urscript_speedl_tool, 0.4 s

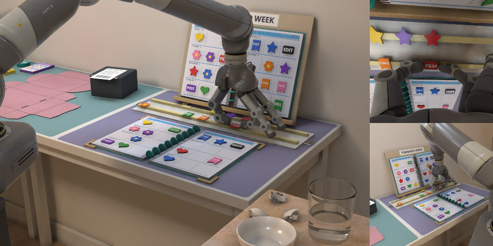R 128 571 1441, 1 100 -1, 81 -2 -59, 32, tips 0 -29 158, 30 124 157, 0 26 160, -30 124 157. Base. Camera 589, -1 36 93, 100 2 0

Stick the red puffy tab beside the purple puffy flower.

speedl(in_tool([0.000, 0.000, 0.001, 0.00, 0.00, 0.00]), a=5)
rq_move(215)
set_thumb([0.000, 0.004, 0.000])
set_index([0.000, 0.000, 0.000])
set_middle([0.000, -0.007, -0.002])
set_ring([0.000, 0.000, 0.000])
set_base([0.000, 0.000, 0.000])
